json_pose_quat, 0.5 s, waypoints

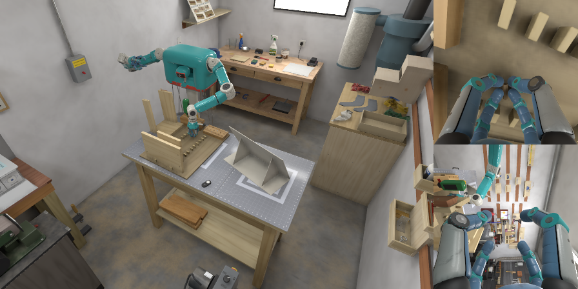R 351 -192 1409, 0 100 0, 71 0 71, 56, tips 0 -34 123, 35 0 123, 0 35 123, -35 0 123. L 453 323 991, 0 0 -100, 45 89 0, 13, tips 0 13 123, 13 0 123, 0 -14 123, -14 0 124. Base. Camera 1657 1228 2123, -67 -39 -63, -50 86 0
{"right": {"position": [0.351, -0.192, 1.409], "rotation": [0.271, -0.272, -0.653, -0.653], "gripper": 0.056, "thumb": [0.000, -0.034, 0.123], "index": [0.035, 0.000, 0.123], "middle": [0.000, 0.035, 0.123], "ring": [-0.035, 0.000, 0.123]}, "left": {"position": [0.453, 0.323, 0.991], "rotation": [0.001, -0.231, -0.973, 0.001], "gripper": 0.013, "thumb": [0.000, 0.013, 0.123], "index": [0.013, 0.000, 0.123], "middle": [0.000, -0.014, 0.123], "ring": [-0.014, 0.000, 0.124]}, "base": [0.000, 0.000, 0.000]}

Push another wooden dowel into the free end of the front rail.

{"right": {"thumb": [0.000, -0.033, 0.123], "middle": [0.000, 0.034, 0.123], "ring": [-0.033, 0.000, 0.123]}, "left": {"position": [0.453, 0.323, 1.001], "index": [0.014, 0.000, 0.123], "middle": [0.000, -0.014, 0.124]}, "base": [0.001, 0.000, 0.001]}
